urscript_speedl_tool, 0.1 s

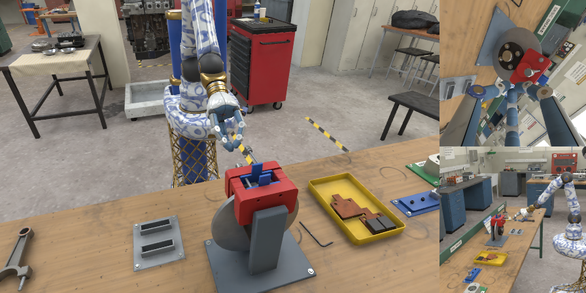R 25 371 550, 22 57 -80, 15 -82 -55, 6, tips 0 -13 146, 8 8 146, -8 3 146. Base. Camera 608, -1 56 83, 100 1 0

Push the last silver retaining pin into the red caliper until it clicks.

speedl(in_tool([0.095, 0.010, 0.018, -0.03, 0.12, -0.09]), a=5)
rq_move(246)
set_thumb([0.000, 0.000, 0.000])
set_index([0.014, 0.006, 0.006])
set_middle([0.000, 0.000, 0.000])
set_base([0.000, 0.000, 0.00])
